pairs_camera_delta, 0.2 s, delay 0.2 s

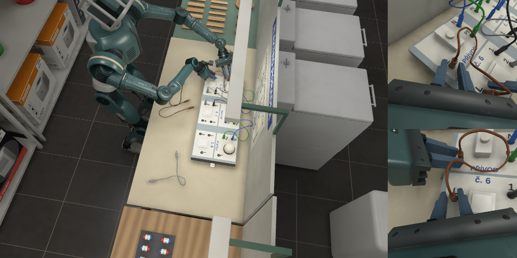R 126 -336 1889, 66 22 72, 20 87 -45, 23. L 218 -332 1892, 26 94 23, -93 31 -20, 23. Base. Camera 1572, 3 -47 -88

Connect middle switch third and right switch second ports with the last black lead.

R: position x=-41 y=-13 z=-44 rotation rx=-0.1 ry=+0.0 rz=+0.0 | L: position x=-16 y=-59 z=-14 | base forward=+0 left=+0 turn_left=+0.0
